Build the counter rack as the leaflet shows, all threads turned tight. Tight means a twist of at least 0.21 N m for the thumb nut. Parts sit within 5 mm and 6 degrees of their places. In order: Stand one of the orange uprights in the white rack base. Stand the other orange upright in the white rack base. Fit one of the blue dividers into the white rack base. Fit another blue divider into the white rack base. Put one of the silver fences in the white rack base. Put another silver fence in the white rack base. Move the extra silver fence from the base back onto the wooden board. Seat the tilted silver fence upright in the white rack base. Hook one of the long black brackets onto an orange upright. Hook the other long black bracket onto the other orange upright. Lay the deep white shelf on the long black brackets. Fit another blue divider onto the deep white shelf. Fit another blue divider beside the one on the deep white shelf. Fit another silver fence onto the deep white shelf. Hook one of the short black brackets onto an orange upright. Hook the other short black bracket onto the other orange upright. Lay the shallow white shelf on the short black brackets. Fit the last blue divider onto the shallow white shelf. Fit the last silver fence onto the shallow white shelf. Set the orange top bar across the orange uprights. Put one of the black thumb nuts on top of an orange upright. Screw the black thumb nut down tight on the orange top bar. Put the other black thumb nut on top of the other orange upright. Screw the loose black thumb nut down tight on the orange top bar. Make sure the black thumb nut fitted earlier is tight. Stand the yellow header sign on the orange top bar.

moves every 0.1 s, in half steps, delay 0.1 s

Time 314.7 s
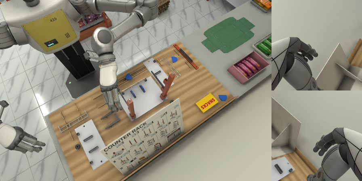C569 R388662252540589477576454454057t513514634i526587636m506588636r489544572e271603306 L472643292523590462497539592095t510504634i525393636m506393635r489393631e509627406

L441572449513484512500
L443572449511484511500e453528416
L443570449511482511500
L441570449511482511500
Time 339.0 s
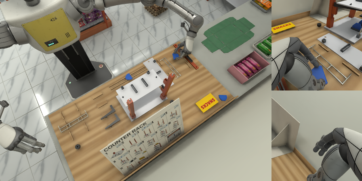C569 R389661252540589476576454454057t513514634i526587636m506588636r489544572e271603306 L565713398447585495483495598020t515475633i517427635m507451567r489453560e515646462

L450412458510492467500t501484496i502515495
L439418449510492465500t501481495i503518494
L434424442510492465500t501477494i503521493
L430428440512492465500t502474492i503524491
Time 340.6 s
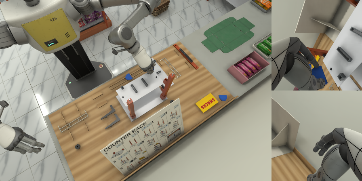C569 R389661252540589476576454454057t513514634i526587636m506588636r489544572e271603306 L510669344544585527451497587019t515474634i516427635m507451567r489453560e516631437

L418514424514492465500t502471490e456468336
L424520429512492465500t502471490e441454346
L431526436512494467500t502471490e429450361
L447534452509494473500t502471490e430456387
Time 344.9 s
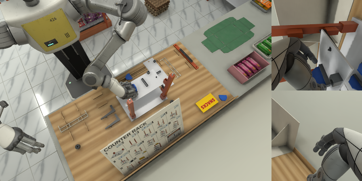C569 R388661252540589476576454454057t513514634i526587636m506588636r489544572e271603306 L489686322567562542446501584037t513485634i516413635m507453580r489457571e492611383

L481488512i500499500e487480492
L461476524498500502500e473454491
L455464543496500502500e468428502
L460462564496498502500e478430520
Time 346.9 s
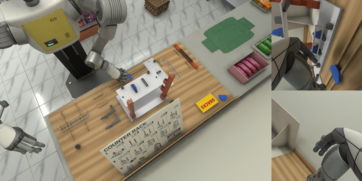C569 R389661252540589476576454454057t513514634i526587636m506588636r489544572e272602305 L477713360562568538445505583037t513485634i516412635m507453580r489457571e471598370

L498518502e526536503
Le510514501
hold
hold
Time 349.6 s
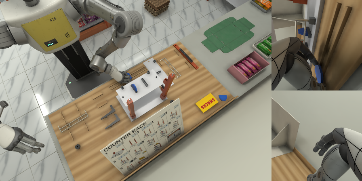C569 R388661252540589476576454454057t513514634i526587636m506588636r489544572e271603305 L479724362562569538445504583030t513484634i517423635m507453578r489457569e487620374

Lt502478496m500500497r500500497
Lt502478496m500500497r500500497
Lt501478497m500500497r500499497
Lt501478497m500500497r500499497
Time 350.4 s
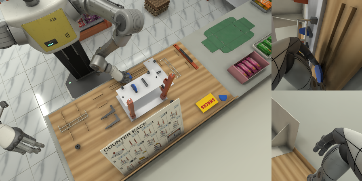C569 R389661251540589476576454454057t513514634i526587636m506588636r489544572e271603306 L480723362560570539444502583029t513483634i516423635m507453570r489455561e488618375

L504452502503490528500t501478496r500498499e554460589
L508450501504488533500t501478496m500499499e559464603
L508448501504488535500t501478496e550468604
L508448499504490535500t501478496e535464595
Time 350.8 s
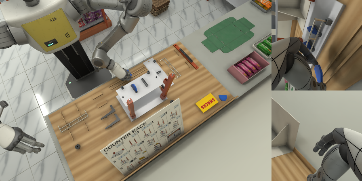C569 R389661252540589476576454454057t513514634i526587636m506588636r489544572e271603306 L480713362541580545439488578030t513483634i516423635m507451568r489453560e498609392

L508448499504490535500t501478496
L508448499504488537500t501478496
L510448497504488537500t501478496
L513448495502488534500t501478496
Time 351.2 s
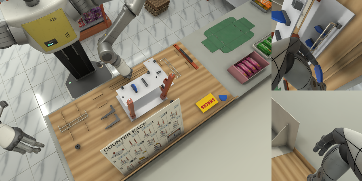C569 R388661252540589476576454454057t513514634i526587636m506588636r489544572e271603306 L480704361519585549438471573030t513483634i516423635m507451567r489453560e503601411

L513450495500490534500t501478496
L515450494492490533500t500478496
L517452494484492532500t500478496
L521454494480492530500t500478496
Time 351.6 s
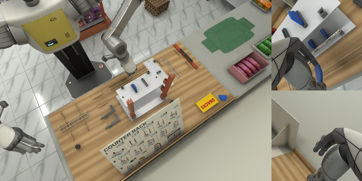C569 R389661251540589476576454454057t513514634i526587636m506588636r489544572e271603306 L482692359490588547443456569030t513483634i516423635m507451567r489453560e505596426

L523456493480492530500t500478496e505502563
L526460487480492530500t500478496
L530462483480492530500t500478496
L532468482480492530500t500478496
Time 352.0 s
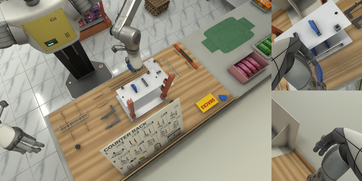C569 R389661252540589476576454454057t513514634i526587636m506588636r489544572e271603306 L486683356468589533449454573030t513483634i516423635m507451567r489453560e507597441

L535472480478492530500t500478496i503520495
L535476478475492525500t500478496
L535478478470490517500t500478496
L535482478467490510500t500479496
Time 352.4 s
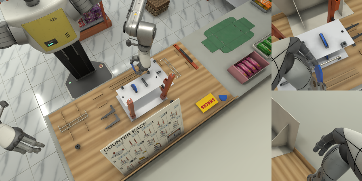C569 R389661252540589476576454454057t513514634i526587636m506588636r489544572e271603305 L493678350449584516454457578030t513483634i516423635m507451567r489453560e508601449

L535486478465490506500t500478496
L535490476463490506500t500478496
L533492474463490504500t499478496
L531500473463490504500t499478496e503514512
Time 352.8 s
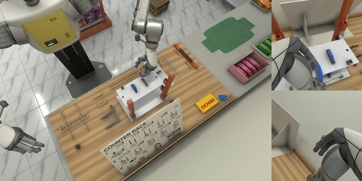C569 R389661252540589476576454454057t513514634i526587636m506588636r489544572e271603306 L499675345445583494451473583030t513483634i516423635m507451567r489453560e509605456

L529510473463490506500t499478496
L523516476467490504500t499478496
L516522482473492503500t499478496
L512522485482496502500t499478496
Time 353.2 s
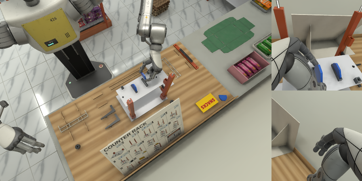C569 R389661252540589476576454454057t513514634i526587636m506588636r489544572e271603306 L506677337443576468445494583030t513483634i516423635m507451567r489453560e510609458

L510520487488498503500t499478496
L505512491494498501500t499478496
Lt499478496
Lt499478496
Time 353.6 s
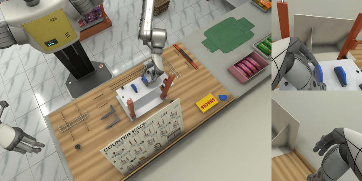C569 R389661252540589476576454454057t513514634i526587636m506588636r489544572e271603306 L508680334443573462444499583030t513483634i516423635m507451567r489453560e511611457

Lt499478496
Lt499478496
Lt499478496
L496500502t499478496
L494498499t499478496
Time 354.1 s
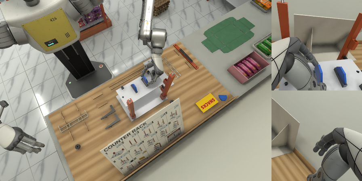C569 R389661252540589476576454454057t513514634i526587636m506588636r489544572e271603306 L508680334443573462444499583030t513483634i516423635m507451567r489453560e511611457

Lt498478496
Lt498478496
Lt498478496
Lt498478496
L498502502t498478496
L498506504t498478496
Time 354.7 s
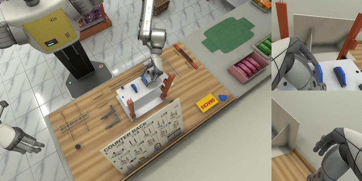C569 R389661252540589476576454454057t513514634i526587636m506588636r489544572e271603306 L508680334443573462444499583030t513483634i516423635m507451567r489453560e511611456

L498508504t498478496
L498508502t498478496
L498510502t498478496
L498510502t498478496
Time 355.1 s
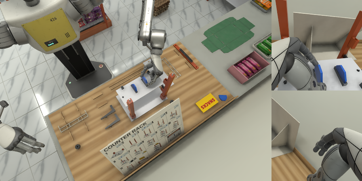C569 R389661252540589476576454454057t513514634i526587636m506588636r489544572e271603306 L508682334443573462444499583030t513483634i516423635m507451567r489453560e511611456

L498510502t498478496
L498508502t498478496
L500506502t498478496
Lt498478496
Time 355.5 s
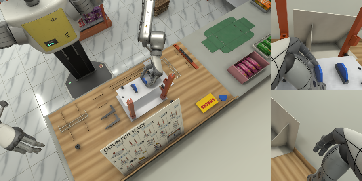C569 R389661252540589476576454454057t513514634i526587636m506588636r489544572e271603306 L508684334443573462444499583030t513483634i516423635m507451567r489453560e511612455

Lt498478496
Lt498478496
Lt498478496
Lt499489498i502510498
Lt500501500i500501500
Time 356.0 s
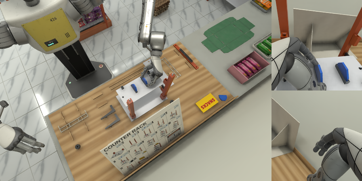C569 R389661252540589476576454454057t513514634i526587636m506588636r489544572e271603306 L508685334443573462444499583030t513483634i516423635m507451567r489453560e511612455

Li500499500
hold
Lt500499500i500499500
Lt500501500i500499500
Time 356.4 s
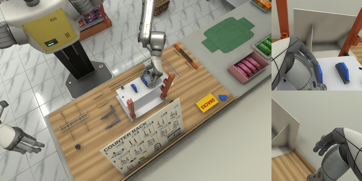C569 R389661252540589476576454454057t513514634i526587636m506588636r489544572e271603306 L508685334443573462444499583033t513486634i516421635m507451567r489453560e511612455

Lt499504500i500495500m500500501
Lt499505500i500491500m500501506r500502505
Lt499502500i500493500m500502508
Lt500499500m500502508r500501506
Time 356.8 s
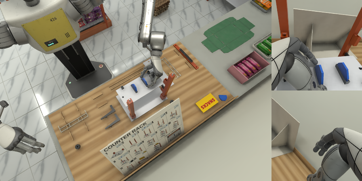C569 R389661252540589476576454454057t513514634i526587636m506588636r489544572e271603306 L508685334443573462444499583040t512489634i516414635m507452571r489454563e511612455

Lt500497500m500500506r500501506
Lm500500504r500501505
Lt500498500m500499503r500501504
hold
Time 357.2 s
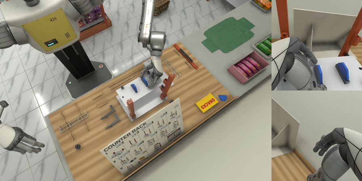C569 R389661252540589476576454454057t513514634i526587636m506588636r489544572e271603306 L508685334443573462444499583038t512487634i516413635m507453579r489456570e511612455

hold
hold
hold
hold
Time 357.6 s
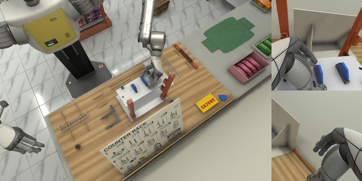C569 R389661252540589476576454454057t513514634i526587636m506588636r489544572e271603306 L508685334443573462444499583038t513486634i516413635m507453580r489456571e511612455

hold
hold
L500484502502500496500
L500468504505500493500
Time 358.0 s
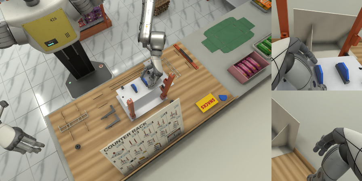C569 R389661252540589476576454454057t513514634i526587636m506588636r489544572e271603306 L508685334443573462444499583038t513486634i516413635m507453580r489456571e511612455

L495458506507500491500
L489458505508500487500e491476505
L479464504510500485500
L470470503510500485500
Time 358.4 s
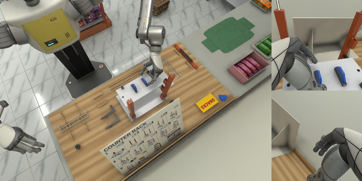C569 R389661252540589476576454454057t513514634i526587636m506588636r489544572e271603306 L508678335448578465444500583038t513486634i516413635m507453580r489456571e510609457

L461482504510500487500
L457492505508500487500
L455502505508500485500
L457510503508500487500
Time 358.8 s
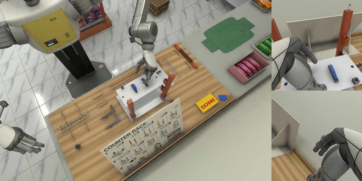C569 R389661252540589476576454454057t513514634i526587636m506588636r489544572e271603305 L500674336458586471443500582038t513486634i516413635m507453580r489456571e509607458

L462518500507500489500
L468524498505500493500
L474526497502502496500
L480522498
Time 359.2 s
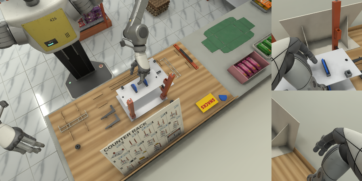C569 R389661252540589476576454454057t513514634i526587636m506588636r489544572e271603305 L493679336465590475443501582038t513486634i516413635m507453580r489456571e510609455

L488512497
L492502497
L494498499
L494498499
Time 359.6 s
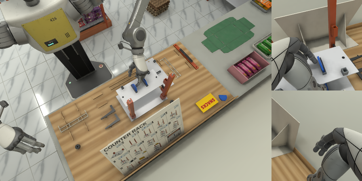C569 R389661252540589476576454454057t513514634i526587636m506588636r489544572e271603306 L490681335465590475444501583038t513486634i516413635m507453580r489456571e511610453

L494498499
L494498499
L496498500
hold
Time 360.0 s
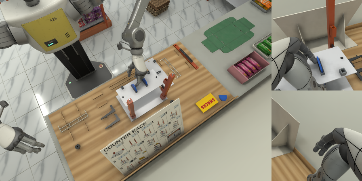C569 R389661252540589476576454454057t513514634i526587636m506588636r489544572e271603306 L489681334465590475444501583038t513486634i516413635m507453580r489456571e511611452

L502498504
L504496504
L506496505
L506496505
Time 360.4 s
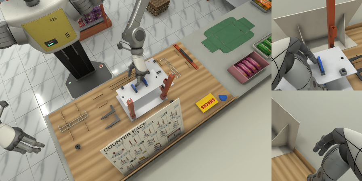C569 R389661252540589476576454454057t513514634i526587636m506588636r489544572e271603306 L490681334465590475444501583038t513486634i516413635m507453580r489456571e511610452

hold
L500498504
hold
hold
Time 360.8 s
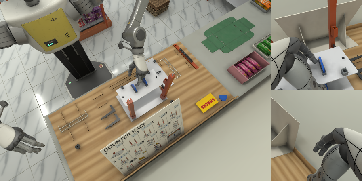C569 R389661252540589476576454454057t513514634i526587636m506588636r489544572e271603306 L491680335465590475444501583038t513486634i516413635m507453580r489456571e511610453

hold
hold
hold
hold
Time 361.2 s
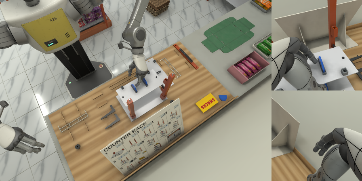C569 R389661252540589476576454454057t513514634i526587636m506588636r489544572e271603306 L491681335465590475444501583038t513486634i516413635m507453580r489456571e511610453

hold
hold
L494474499500504500500t499504500i500496500
L487452492500508500500t499505500i500494500
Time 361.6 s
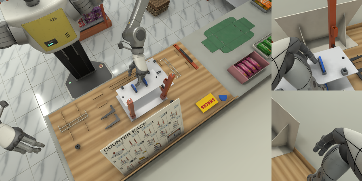C569 R389661252540589476576454454057t513514634i526587636m506588636r489544572e271603306 L490680335465590476444500583038t513486634i516413635m507453580r489456571e511610453

L462450480500518498500e491462473
L438460465500528498500
L421470453500536498500
L413480448500538500500
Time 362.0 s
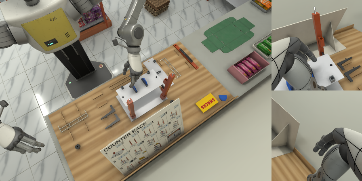C569 R389661252540589476576454454057t513514634i526587636m506588636r489544572e271602305 L483672331463591480455501589045t512491634i516407635m507453580r489456571e509604448

L407488447498538500500e486470412
L407492447498538498500
L407498447498540498500
L407506447498540500500
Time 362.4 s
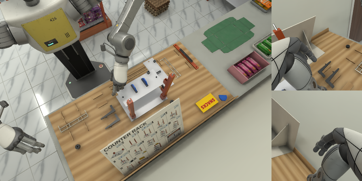C569 R389661252540589476576454454057t513514634i526587636m506588636r489544572e271603305 L462669318460591493485501599046t512491634i516407635m507453580r489456571e506597431

L409516447498538500500
L411524450498538498500
L411532450498538498500
L413538452498538500500e477552399
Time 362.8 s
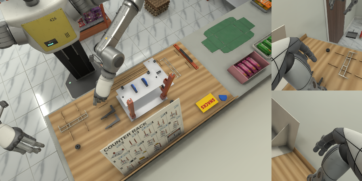C569 R389661251540589476576454454057t513514634i526587636m506588636r489544572e271602306 L442673307460592504514502599046t512491634i516407635m507453580r489456571e501598409

L417544452498538500500
L419550454498538498500
L420554457498538498500
L422558457498540500500
